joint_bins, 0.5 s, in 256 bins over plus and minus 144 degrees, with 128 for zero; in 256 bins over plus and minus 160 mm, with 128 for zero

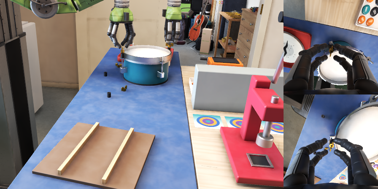R joints -19 -19 70 64 115 153 100, 452 -73 167, 0 0 -100, 83 56 0, 15, tips 18 -16 147, 18 15 146, -18 16 147, -18 -16 147. L joints -12 46 17 37 137 124 -111, 663 70 166, 0 0 -100, 17 -99 0, 15, tips 18 16 146, 18 -16 147, -18 -16 146, -18 16 146. Torso joints 835. Base. Camera 625 -1258 459, -6 92 -40, 100 8 4

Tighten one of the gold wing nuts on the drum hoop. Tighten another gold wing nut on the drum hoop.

129 121 138 122 134 120 80 31 128 128 128 128 128 128 128 128 128 128 128 128 129 126 126 135 125 133 177 32 128 128 128 128 128 128 128 128 128 128 128 128 128 128 128 128
